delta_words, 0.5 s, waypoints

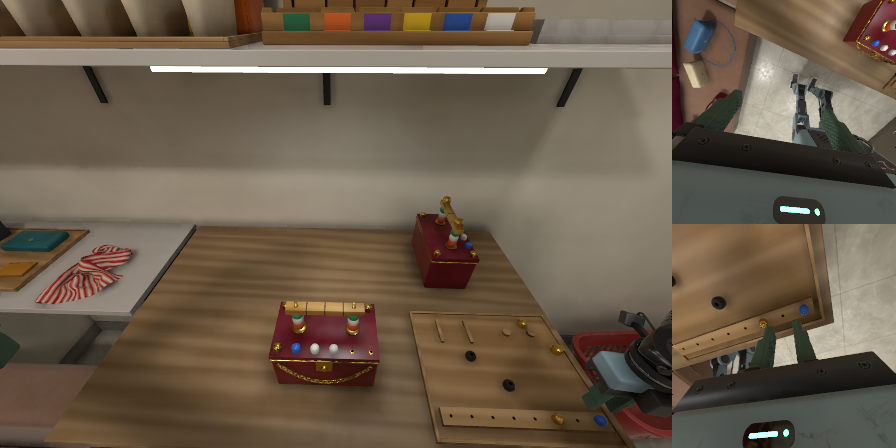R 468 532 183, -1 100 0, 99 1 -15, 25. L -326 204 98, 0 100 0, 99 0 12, 110. Base. Head -7 37. Camera 1409, 0 60 80, 100 0 0

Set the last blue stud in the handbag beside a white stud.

R right 36 down 22 near 6 tipright 1 L right 0 tipaway 0 B499500500 E495501
